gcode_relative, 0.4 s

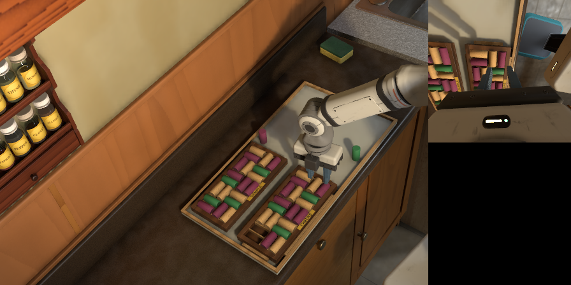R 430 112 1003, 0 -2 -100, -95 -30 1, 33. Base. Camera -170 787 2174, 56 -36 -74, -66 -74 -14

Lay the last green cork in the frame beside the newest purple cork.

G91 G1 X1.4 Y-70.9 Z-3.2 A-14.4 B-6.0 C5.1 S32.7
